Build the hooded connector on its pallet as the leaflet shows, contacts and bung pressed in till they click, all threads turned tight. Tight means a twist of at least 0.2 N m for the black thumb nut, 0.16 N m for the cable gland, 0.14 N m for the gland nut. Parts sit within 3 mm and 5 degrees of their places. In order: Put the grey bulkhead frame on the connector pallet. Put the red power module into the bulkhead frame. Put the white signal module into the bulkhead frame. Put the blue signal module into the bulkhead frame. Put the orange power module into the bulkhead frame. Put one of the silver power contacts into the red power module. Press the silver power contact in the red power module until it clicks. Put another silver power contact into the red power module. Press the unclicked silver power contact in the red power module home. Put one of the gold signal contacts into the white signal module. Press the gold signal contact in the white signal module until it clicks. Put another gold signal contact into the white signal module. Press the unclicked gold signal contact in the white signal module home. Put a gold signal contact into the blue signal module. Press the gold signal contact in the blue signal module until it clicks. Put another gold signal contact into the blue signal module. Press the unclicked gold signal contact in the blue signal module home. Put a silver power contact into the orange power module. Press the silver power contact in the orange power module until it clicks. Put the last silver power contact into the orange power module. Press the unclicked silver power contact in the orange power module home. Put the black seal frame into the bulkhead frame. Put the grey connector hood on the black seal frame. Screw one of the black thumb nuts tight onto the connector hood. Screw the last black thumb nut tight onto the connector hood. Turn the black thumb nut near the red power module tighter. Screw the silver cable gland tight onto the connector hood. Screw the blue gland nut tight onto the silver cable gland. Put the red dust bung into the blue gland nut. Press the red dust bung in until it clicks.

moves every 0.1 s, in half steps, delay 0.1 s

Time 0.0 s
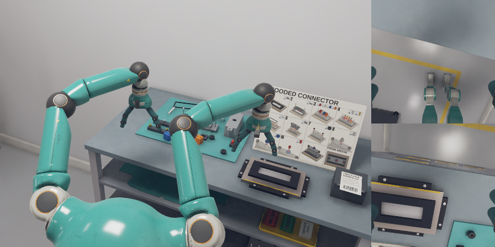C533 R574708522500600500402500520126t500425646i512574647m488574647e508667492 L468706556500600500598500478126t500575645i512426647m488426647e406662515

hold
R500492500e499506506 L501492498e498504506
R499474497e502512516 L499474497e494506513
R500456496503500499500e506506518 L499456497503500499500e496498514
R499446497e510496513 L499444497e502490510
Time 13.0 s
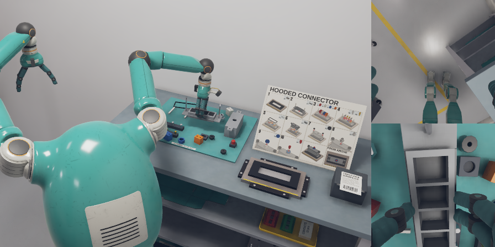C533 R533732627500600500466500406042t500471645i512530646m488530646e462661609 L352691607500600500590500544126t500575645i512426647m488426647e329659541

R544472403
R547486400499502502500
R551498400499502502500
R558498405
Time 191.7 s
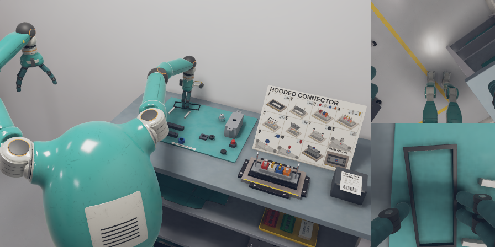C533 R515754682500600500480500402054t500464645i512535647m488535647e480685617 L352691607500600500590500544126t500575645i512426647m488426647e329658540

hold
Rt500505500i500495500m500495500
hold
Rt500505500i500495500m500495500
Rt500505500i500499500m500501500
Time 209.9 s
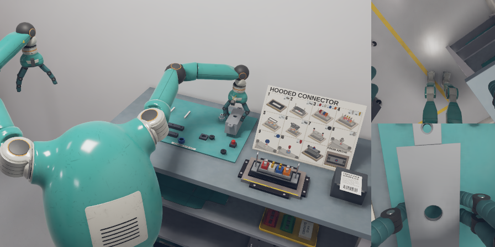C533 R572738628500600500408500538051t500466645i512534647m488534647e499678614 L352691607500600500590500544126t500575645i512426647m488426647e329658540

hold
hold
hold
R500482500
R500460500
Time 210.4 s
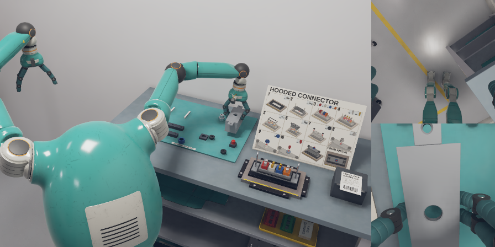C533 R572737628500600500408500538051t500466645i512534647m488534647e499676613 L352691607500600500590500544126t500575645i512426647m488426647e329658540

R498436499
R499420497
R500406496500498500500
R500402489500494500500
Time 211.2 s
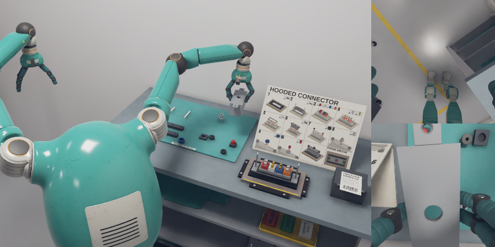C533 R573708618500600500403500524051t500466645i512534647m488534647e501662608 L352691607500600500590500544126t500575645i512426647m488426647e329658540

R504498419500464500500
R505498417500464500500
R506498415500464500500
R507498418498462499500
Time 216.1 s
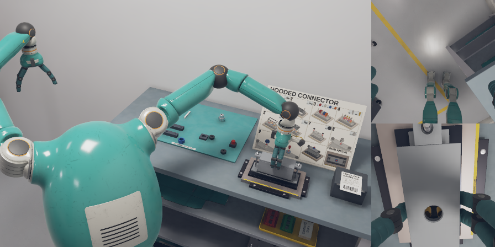C533 R606736543500600499459499409051t500466645i512534647m488534647e542662578 L352691607500600500590500544126t500575645i512426647m488426647e329658540

hold
R500504500t500521495i500483496m500482496
Rt500507499i500494499m500494499
R500502500t500499500i500501500m500501500
Rt500498500i500502500m500502500
Rt500497500i500503500m500503500
Rt500497500i500504500m500504500
Rt500492500i500507500m500507500
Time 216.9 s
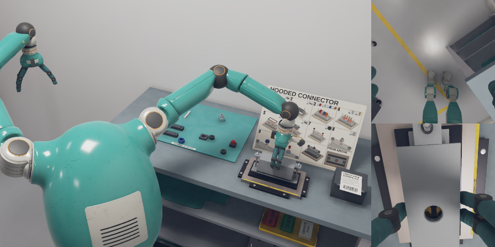C533 R606736543500600499459499409057t500462645i512537647m488537647e542662578 L352691607500600500590500544126t500575645i512426647m488426647e329658540

Rt500494500
hold
R500498500
R500482500
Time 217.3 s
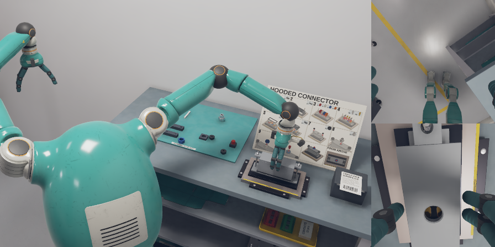C533 R606736543500600499459499409069t500456645i512542647m488543647e542662578 L352691607500600500590500544126t500575645i512426647m488426647e329658540

R495462502t500504500i500496500m500496500
R474448510500492500500t500512500i500488500m500488500
R446446520500484500500t500512500i500488500
R417464532502476501500t500507500i500493500m500493500
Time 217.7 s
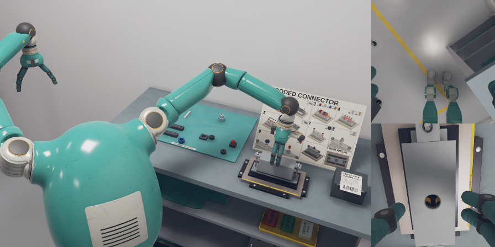C533 R602728544500600499462499407056t500463645i512536647m488536647e537657582 L352691607500600500590500544126t500575645i512426647m488426647e329658540

R394486539502470501500t500507499i500494499m500494499
R385498544500466500500t500503500i500497500m500497500
R387498551499462502500t500507499i500495499m500494499
R397498567501456503500t500515496i500488497m500488497
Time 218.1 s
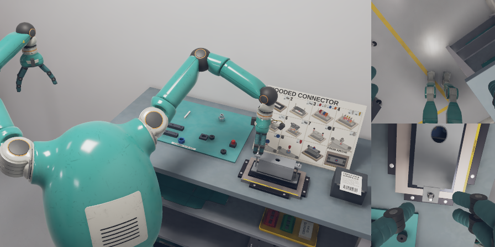C533 R580725553501600500484500401042t500471645i512529646m488530646e516646592 L352691607500600500590500544126t500575645i512426647m488426647e329658540

R410498583501450503500t500503500i500498500m500497500
R418500595499446502500t500495501i500502501m500502501
R427504595500446500500
R443528578502456501500t500495501
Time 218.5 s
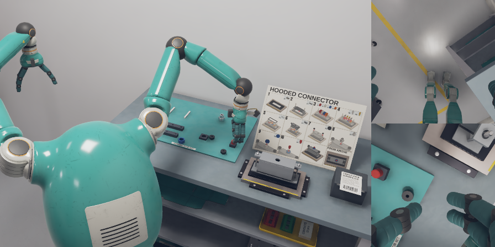C533 R560725571500600499522499402035t500474645i512526646m488526646e493639596 L352691607500600500590500544126t500575645i512426647m488426647e329658540

R458554556502470501500
R478566530501484503500e502514512
R493564510
R499550502
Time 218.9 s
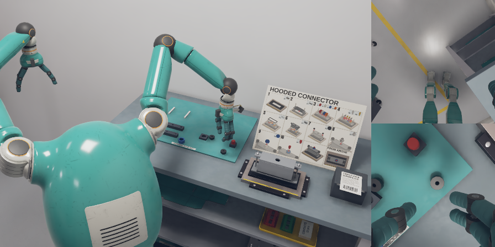C533 R553736582500600500540500409039t500471645i512527646m488527646e491642598 L352691607500600500590500544126t500575645i512426647m488426647e329658540

R500534500
R501516498501500498500
hold
hold
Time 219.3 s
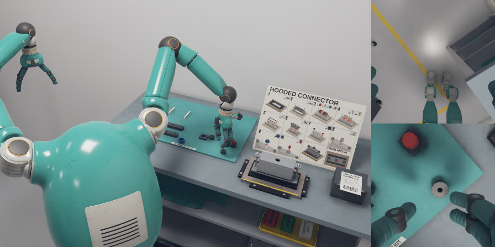C533 R553742582500600500540500408039t500471645i512527646m488527647e494643599 L352691607500600500590500544126t500575645i512426647m488426647e329658540

hold
hold
R505514498
R511528496
R511540496
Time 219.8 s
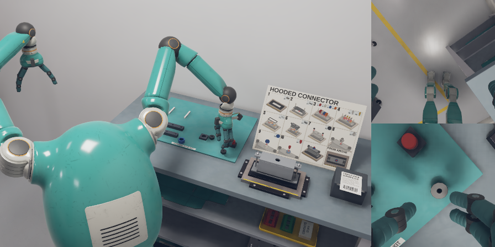C533 R554744581500600500540500408039t500471645i512527646m488527646e496643599 L352691607500600500590500544126t500575645i512426647m488426647e329658540

R508542497
R503536497
R501524498
R500514500
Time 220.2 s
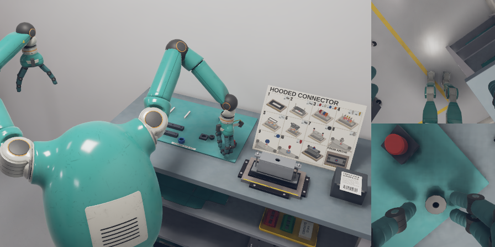C533 R555752580500600500540500408039t500471645i512527646m488527647e502646599 L352691607500600500590500544126t500575645i512426647m488426647e329658540

hold
hold
Rt500504500i500497500m500496500
Rt500505500i500496500m500495500
Ri500496500m500495500
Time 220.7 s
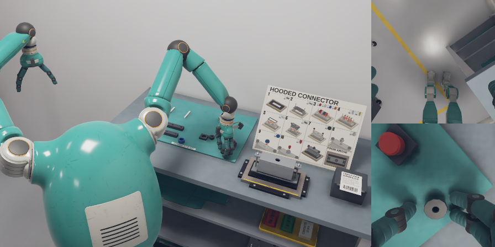C533 R555753580500600500540500408036t500473645i512526646m488526647e502646599 L352691607500600500590500544126t500575645i512426647m488426647e329658540

Rt500504500i500496500m500495500
Rt500504500i500496500m500495500
Rt500504500i500496500m500495500
Rt500504500i500496500m500495500
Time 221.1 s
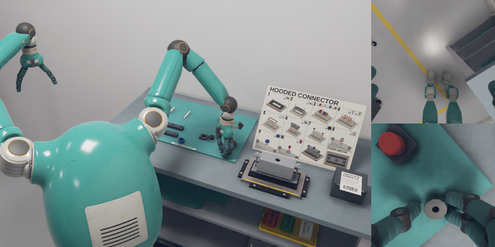C533 R555753580500600500540500408027t500478645i512522646m488520647e502646599 L352691607500600500590500544126t500575645i512426647m488426647e329658540

Rt500504500i500496500m500495500
Rt500499500i500496500m500495500
Rt500504499i500497499m500497499
Rt500513495i500491497m500491496
Rt500522490i500486494m500486493
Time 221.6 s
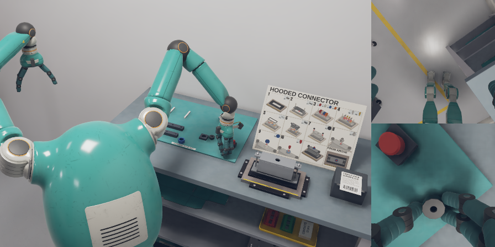C533 R555753580500600500540500408021t500479646i512518647m488516647e502646599 L352691607500600500590500544126t500575645i512426647m488426647e329658540

Rt500523489i500484494m500484493
Rt500522490i500483494m500483493
hold
hold
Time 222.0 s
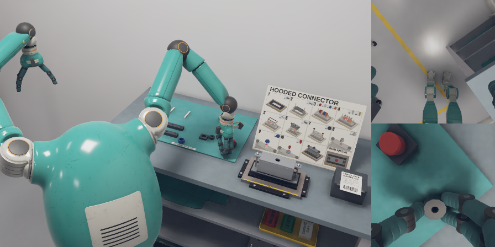C533 R555753581500600500540500408017t500483644i512517646m488515646e502646599 L352691607500600500590500544126t500575645i512426647m488426647e329658540

R500494500i500483493
R500486500
R500480500
R500474500
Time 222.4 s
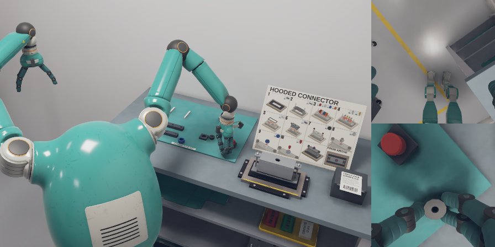C533 R555751580500600500540500408017t500483644i512517646m488515646e501645599 L352691607500600500590500544126t500575645i512426647m488426647e329658540

R500472500
R501474498
R500484500
hold
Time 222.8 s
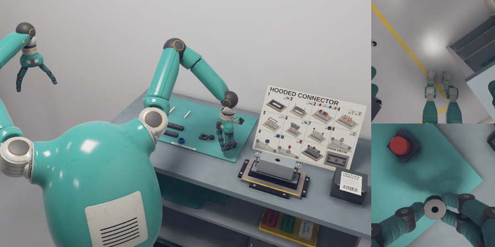C533 R555746580500600500540500408017t500483644i512517646m488515646e498644598 L352691607500600500590500544126t500575645i512426647m488426647e329658540

hold
hold
R507486494
R514470488
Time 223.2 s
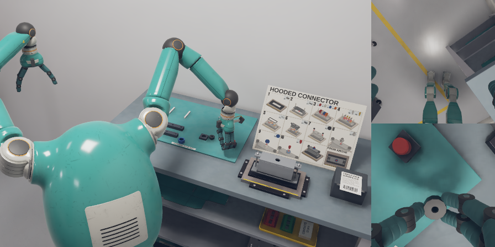C533 R555745580500600500540500408017t500483644i512517646m488515646e498644598 L352691607500600500590500544126t500575645i512426647m488426647e329658540

R522454479
R532444470
R543438460499498502500
R554440451
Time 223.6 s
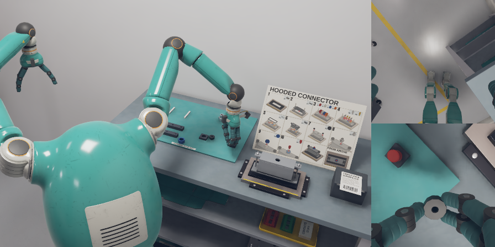C533 R561735575500600500540500409017t500483644i512517646m488515646e498642597 L352691607500600500590500544126t500575645i512426647m488426647e329658540

R564450443500498500500
R568462438500498500500
R565476439
R561488444500498500500
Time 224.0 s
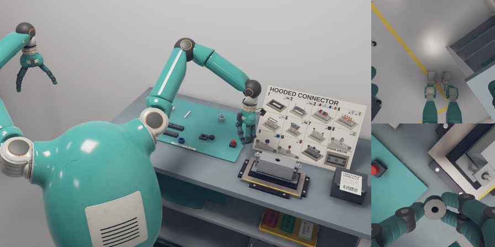C533 R574724563500600500542501409017t500483644i512517646m488515646e509641592 L352691607500600500590500544126t500575645i512426647m488426647e329658540

R553496453e555528489
R542498464e544536499
R529500473e531526498
R519500482
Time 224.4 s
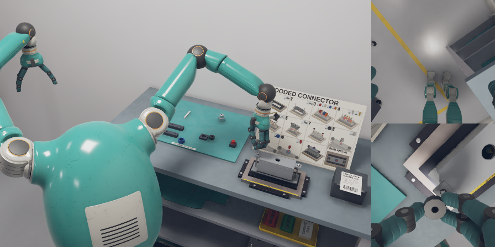C533 R585723553499600500543500410017t500483644i512517646m488515646e522646589 L352691607500600500590500544126t500575645i512426647m488426647e329658540

R510500491
R503500497
hold
hold
R500502500
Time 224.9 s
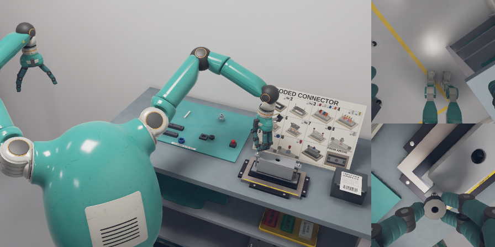C533 R587723552500600500543501410017t500483644i512517646m488515646e524648588 L352691607500600500590500544126t500575645i512426647m488426647e329658540

R500508500
R498510499
R498510499
R500510500
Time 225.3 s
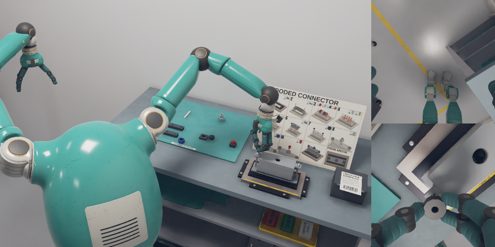C533 R586725551500600500543501410017t500483644i512517646m488515646e525648588 L352691607500600500590500544126t500575645i512426647m488426647e329658540

R500510500
R500508500
R500508500
R500510500
